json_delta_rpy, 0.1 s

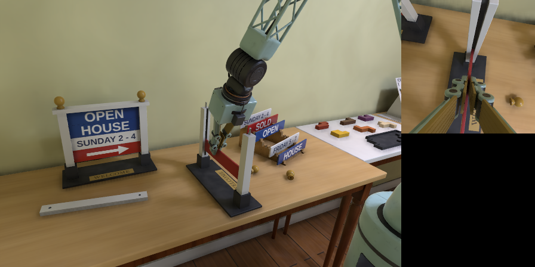R 368 -516 135, 0 -39 -92, -100 -3 1, 4. Base. Camera 809 239 566, -41 -82 -40, -90 43 4

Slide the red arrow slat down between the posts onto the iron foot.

{"arm": {"position": {"x": 0.1, "y": -0.2, "z": -6.7}, "grip": 0.00}}
